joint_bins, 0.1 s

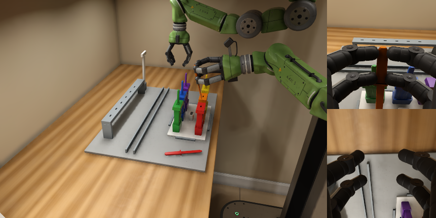R joints 14 -9 71 45 130 135 -64, 508 -303 139, 0 0 -100, -100 1 0, 41, tips 19 -28 147, 18 29 147, -18 28 146, -18 -29 146. L joints -64 -55 38 116 86 81 -38, 391 62 235, 97 1 -25, 1 -100 0, 8, tips 19 13 129, 18 -11 129, -18 -12 130, -18 12 130. Torso joints 829. Base. Camera 297 865 549, 21 -85 -49, -97 -24 0

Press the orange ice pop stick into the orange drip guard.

128 127 128 128 128 128 128 82 128 128 128 128 128 128 128 128 128 128 128 128 114 139 124 114 106 142 135 0 128 128 128 128 128 128 128 128 128 128 128 128 128 128 128 128
